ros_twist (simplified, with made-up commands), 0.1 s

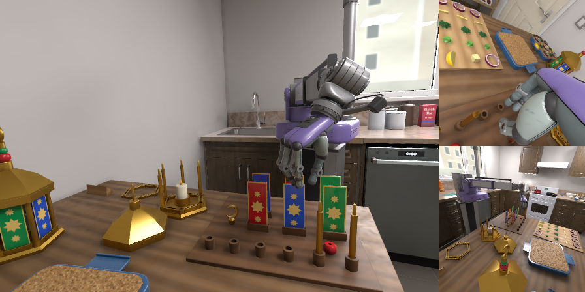R 766 253 1033, 0 -1 -100, 83 -55 0, 21, tips 15 30 122, 21 65 123, 4 65 123, -13 66 120, -28 70 108. Base. Camera 1231 412 1200, -76 -62 -19, -62 78 -6

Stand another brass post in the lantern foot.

twist: {linear: {x: 0.022, y: 0.086, z: -0.027}, angular: {x: 0.01, y: -0.06, z: 0.13}}
gripper: {position: 0.021}
thumb: {thumb_x: 0.000, thumb_y: 0.000, thumb_z: 0.000}
index: {index_x: 0.000, index_y: 0.000, index_z: 0.000}
middle: {middle_x: 0.000, middle_y: 0.000, middle_z: 0.000}
ring: {ring_x: 0.000, ring_y: 0.000, ring_z: 0.000}
little: {little_x: 0.000, little_y: 0.000, little_z: 0.000}
cmd_vel: {linear: {x: 0.000, y: 0.000}, angular: {z: 0.00}}
